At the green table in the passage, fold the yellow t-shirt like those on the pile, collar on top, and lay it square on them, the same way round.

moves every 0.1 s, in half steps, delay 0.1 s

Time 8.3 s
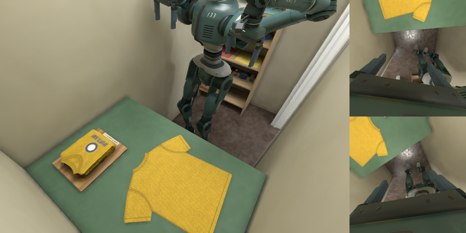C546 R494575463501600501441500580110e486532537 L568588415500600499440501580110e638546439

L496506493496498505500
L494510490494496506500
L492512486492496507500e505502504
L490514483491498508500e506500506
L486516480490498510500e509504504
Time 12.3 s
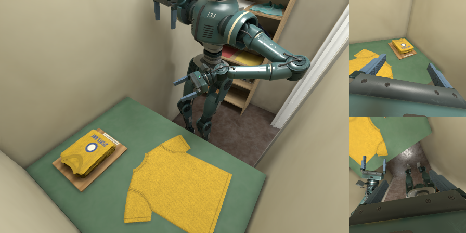C546 R494575463501600501441500580110e486532537 L510634413413538470468503595110e630597416

L566582486505480440500e491534500
L568582507505494435500e485542502
L562572520505510435500e481550504
L545560527501522442500e477558504
L524546526498532453500e472564507
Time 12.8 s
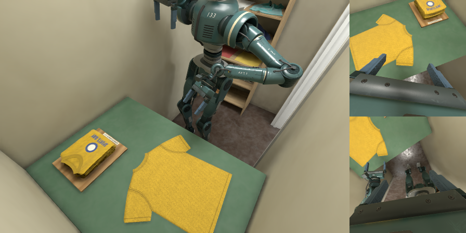C546 R494575463501600501441500580110e486532537 L527655410451578462463521590110e627607417

L503534517495538466500e470566512
L488530511492540474500e467566514
L476526507488540479500e463566516
L468520504487540485500e461564520
L465518504486540487500e460560523
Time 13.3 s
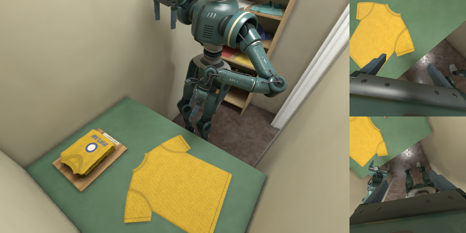C546 R494575463501600501441500580110e486532537 L527665415467590471504532595110e619625420

L464518505487538489500e458556524
L465518506487536489500e459552525
L466518510489536488500e460548527
L467516512490534490500e461544529
L470516512490530490500e463538528
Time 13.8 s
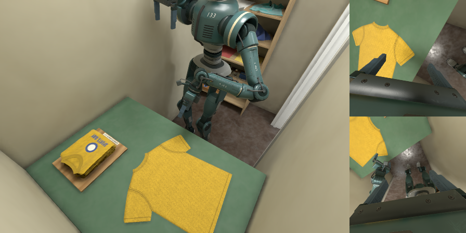C546 R494575463501600501441500580110e486532537 L518670417468591472540540582110e608640427

L473516513491530489500e463534528
L476514514494528490500e466532529
L478512515495526491500e469528527
L479512516495526491500e471524526
L481512515495524491500e473522525
